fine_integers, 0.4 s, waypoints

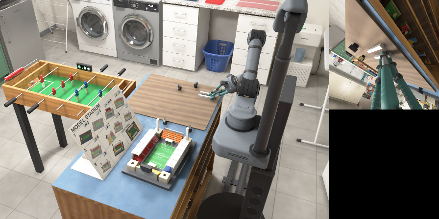R 311 -400 29, 71 1 -70, -70 -1 -71, 15. Base. Camera -65 1269 1173, 31 -74 -60, -92 -39 1
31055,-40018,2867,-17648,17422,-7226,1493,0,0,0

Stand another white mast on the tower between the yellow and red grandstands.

38221,-27443,8569,-14467,18915,-3000,946,14,12,0
